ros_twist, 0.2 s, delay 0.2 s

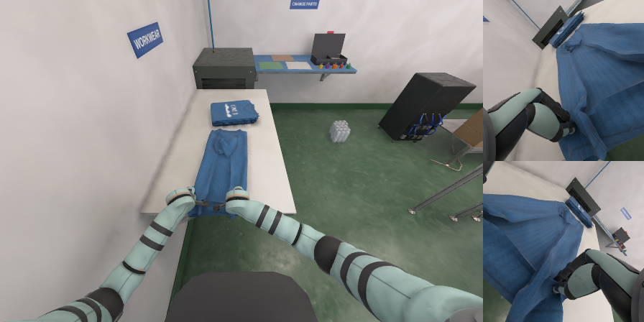R 451 17 49, 4 -1 -100, 100 -6 4, 0, tips 12 29 105, 18 42 105, 3 42 105. L 450 208 49, 3 0 -100, -97 -25 -3, 1, tips 12 -26 105, 18 -38 104, 3 -40 105. Base. Head 0 45. Camera 89 1 689, 69 0 -73, 0 -100 0

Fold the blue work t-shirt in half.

right_twist: {linear: {x: -0.026, y: 0.000, z: 0.068}, angular: {x: 0.00, y: -0.08, z: 0.00}}
right_gripper: {position: 0.000}
right_thumb: {thumb_x: 0.000, thumb_y: 0.000, thumb_z: 0.000}
right_index: {index_x: 0.000, index_y: 0.000, index_z: 0.000}
right_middle: {middle_x: 0.000, middle_y: 0.000, middle_z: 0.000}
left_twist: {linear: {x: -0.026, y: 0.000, z: 0.065}, angular: {x: -0.01, y: -0.07, z: -0.04}}
left_gripper: {position: 0.000}
left_thumb: {thumb_x: 0.000, thumb_y: 0.000, thumb_z: 0.000}
left_index: {index_x: 0.000, index_y: 0.000, index_z: 0.000}
left_middle: {middle_x: 0.000, middle_y: 0.000, middle_z: 0.000}
cmd_vel: {linear: {x: 0.000, y: 0.000}, angular: {z: 0.00}}
head: {pan: 0.00, tilt: 0.00}
